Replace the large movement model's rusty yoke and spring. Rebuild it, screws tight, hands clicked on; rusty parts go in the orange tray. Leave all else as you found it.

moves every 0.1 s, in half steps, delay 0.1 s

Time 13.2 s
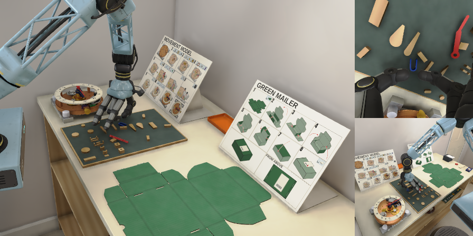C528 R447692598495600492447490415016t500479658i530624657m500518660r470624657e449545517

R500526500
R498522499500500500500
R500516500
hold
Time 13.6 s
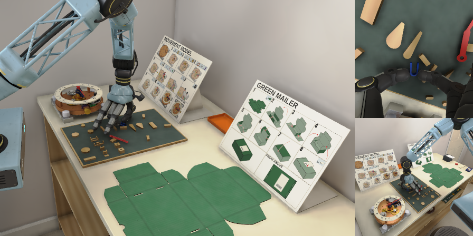C528 R447696598495599491448490415016t500479658i530624657m500518660r470624657e451548519

hold
Rt500502500m500498500
Rt500505500m500495500
hold
Rt500505500m500501500
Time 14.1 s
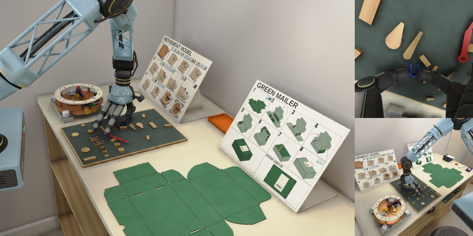C528 R447696598495599491448490415012t500481658i530624657m500516660r470624657e451548519

Rt500501499i500499501m500497498
Rt500502498i500495504m500494497r500495504
Rt500501498i500493506r500493506
R500492500i500492506r500493506
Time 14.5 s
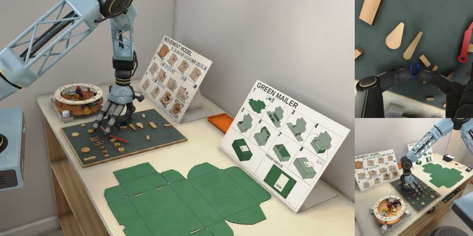C528 R447696598495599491448490415011t500482658i530622659m500516660r470622659e451548519

R500480500t500503498i500492506m500494497r500492506
R500468500t500504498i500492506m500493497r500492506
R498466499i500492505r500492506
R500478500t500505497i500492505m500492496r500492505
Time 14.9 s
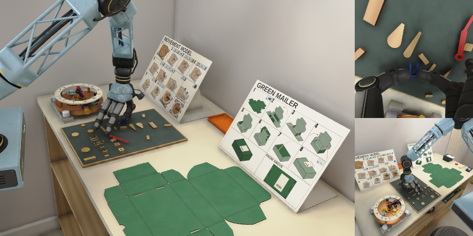C528 R447691598495599491448490415011t500481658i530613666m500515660r470613666e449545517

R500490500t500506497i500492505m500491496r500492505
Ri500492504m500490495
Ri500492504r500492504
Ri500492504r500493504
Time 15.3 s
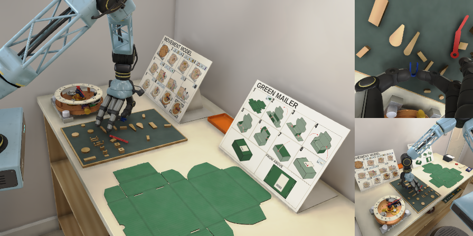C528 R447689598495599491448490415010t500481658i530603672m500515660r470605671e449544517

R497496503500508500500
R488488508499522502500t500507496i500495503r500494503
R478486515499540502500
R470492519499556502500
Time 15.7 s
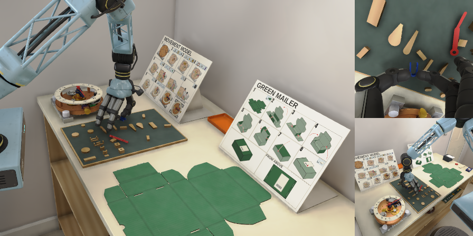C528 R445688599493599492440489421010t500481658i530596676m500515660r470597675e447543518

R465498524499566502500
R465500524498570504500
R469506521498558504500
R479520513499540502500
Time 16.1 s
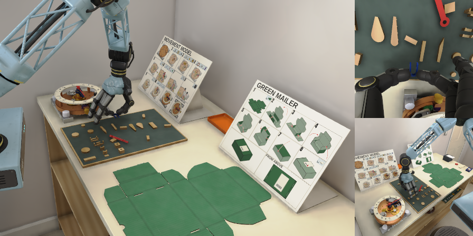C528 R438688604488599495409487459010t500481658i530595676m500515660r470595676e442540522

R488522508500522500500
R495514502
hold
hold
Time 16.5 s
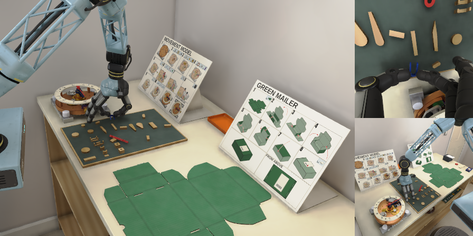C528 R436691605488599496406487469010t500481658i530595676m500515660r470595676e441541525

hold
R501510498
R501520498
R501524498
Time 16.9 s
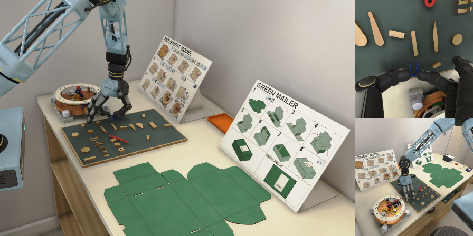C528 R436693605488599496406487468010t500481658i530595676m500515660r470595676e442542526

R500520500t500505497m500492496
Rt500502499m500497499
R500504500t500499500m500501500
hold
